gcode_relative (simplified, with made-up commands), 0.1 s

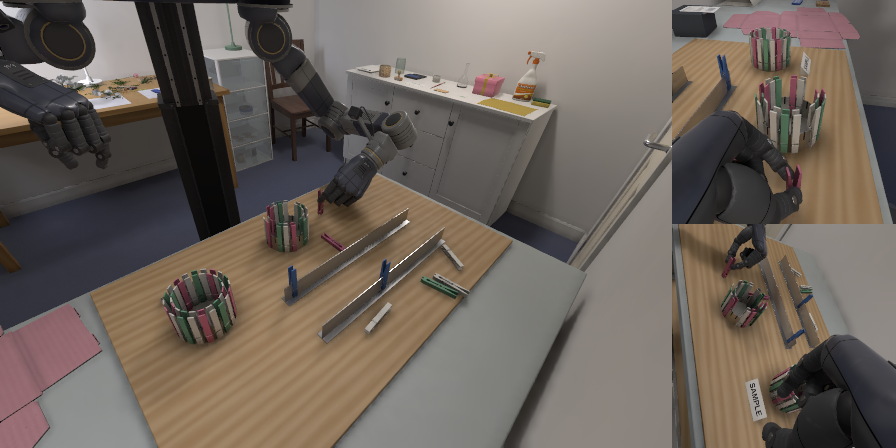R 404 -168 250, 0 0 -100, 36 93 0, 14, tips 15 26 124, 15 68 125, 7 44 74, -10 41 66, -21 39 59. L 369 240 66, -40 -47 -79, -71 70 -6, 0, tips 16 -37 124, 16 -58 125, 6 -44 68, -10 -42 60, -22 -41 55. Base. Camera 942 -14 473, -70 36 -61, 42 90 4

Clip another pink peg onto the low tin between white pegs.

T1 G91 G1 X0.0 Y0.0 Z0.0 A0.0 B0.0 C0.0 S14.7
T2 G91 G1 X0.0 Y-0.3 Z-1.0
